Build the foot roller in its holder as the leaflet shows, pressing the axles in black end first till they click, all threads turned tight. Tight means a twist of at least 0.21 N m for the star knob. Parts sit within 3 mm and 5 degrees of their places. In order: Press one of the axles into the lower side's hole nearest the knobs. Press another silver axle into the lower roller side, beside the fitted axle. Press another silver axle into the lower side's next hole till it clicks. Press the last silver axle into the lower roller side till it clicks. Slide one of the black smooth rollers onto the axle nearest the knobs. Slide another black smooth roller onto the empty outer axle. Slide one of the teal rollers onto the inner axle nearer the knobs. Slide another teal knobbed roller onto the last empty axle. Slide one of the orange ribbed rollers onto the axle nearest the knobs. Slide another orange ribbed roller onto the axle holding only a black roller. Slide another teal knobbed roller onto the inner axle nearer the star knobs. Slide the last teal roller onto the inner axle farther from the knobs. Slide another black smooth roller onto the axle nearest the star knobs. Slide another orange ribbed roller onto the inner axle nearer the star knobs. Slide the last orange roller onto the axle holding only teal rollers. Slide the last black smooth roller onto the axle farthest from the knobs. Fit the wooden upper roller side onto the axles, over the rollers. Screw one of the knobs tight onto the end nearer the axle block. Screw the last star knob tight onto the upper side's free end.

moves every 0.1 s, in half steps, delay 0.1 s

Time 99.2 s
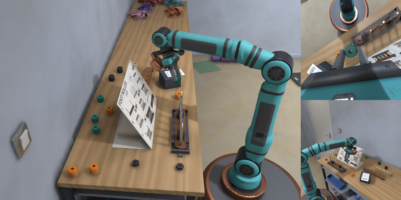C535 R536690565537592485460501408038

R505496365498474501500
R506498365498476501500
R505498365498474501500
R504498365498474501500
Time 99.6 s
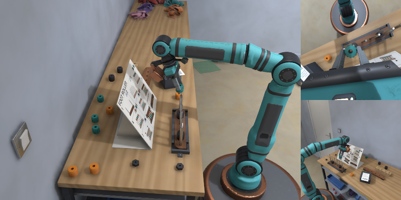C535 R537690543540591491475501403038

R504502368498476500500
R505522389498480500500
R503542419498486500500
R501538454
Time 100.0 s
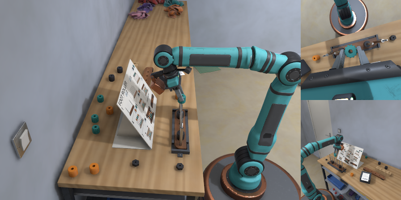C535 R537691521541591497490501401038

R500522478
hold
hold
hold
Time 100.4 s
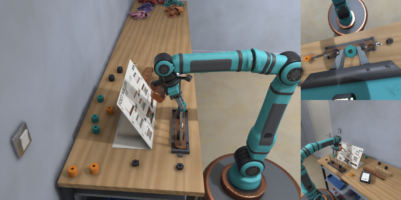C535 R537696516541591497493500400038

hold
hold
R502500502
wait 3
R502504502
R502510502
